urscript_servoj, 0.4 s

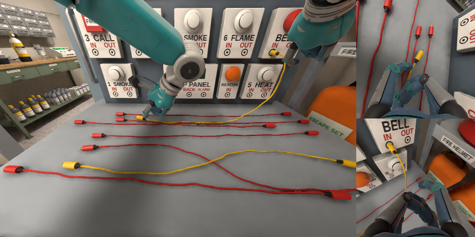R joints 120 54 -124 122 61 -82 -97, 501 -314 221, 58 -55 -60, -81 -34 -47, 0, tips 0 24 79, 17 0 124, 0 -6 96, -17 0 123. L joints 96 9 -110 66 81 -86 -39, 526 96 45, 30 55 -78, 37 69 63, 0, tips 0 -24 79, 16 0 124, 0 6 96, -17 0 123. Torso joints 469. Base. Head 0 32. Camera 166 0 244, 85 0 -53, 0 -100 0
servoj([2.0906, 0.9460, -2.1678, 2.1210, 1.0725, -1.4349, -1.6988]) # right
rq_move(255) # right
set_thumb([0.000, 0.024, 0.079]) # right
set_index([0.017, 0.000, 0.124]) # right
set_middle([0.000, -0.006, 0.096]) # right
set_ring([-0.017, 0.000, 0.123]) # right
servoj([1.6688, 0.1497, -1.9156, 1.1469, 1.4094, -1.4952, -0.6857]) # left
rq_move(255) # left
set_thumb([0.000, -0.024, 0.079]) # left
set_index([0.016, 0.000, 0.124]) # left
set_middle([0.000, 0.006, 0.096]) # left
set_ring([-0.017, 0.000, 0.123]) # left
set_torso([0.469])
set_base([0.000, 0.000, 0.0000])
set_head([-0.0003, 0.5564])

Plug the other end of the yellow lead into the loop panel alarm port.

set_thumb([0.000, 0.023, 0.084]) # right
set_index([0.017, 0.000, 0.123]) # right
set_middle([0.000, -0.011, 0.087]) # right
servoj([1.6245, 0.1336, -1.9249, 1.0595, 1.4102, -1.4956, -0.6828]) # left
set_thumb([0.000, -0.024, 0.084]) # left
set_middle([0.000, 0.012, 0.086]) # left
set_base([0.000, 0.000, 0.0005])
